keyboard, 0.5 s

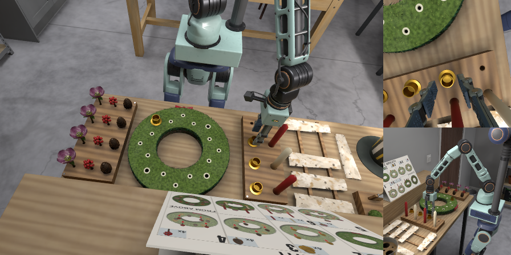R 282 658 419, 0 100 1, 11 -1 99, 46. Base. Camera 716, 6 83 55, 100 -7 0

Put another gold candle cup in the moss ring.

> d1 f11
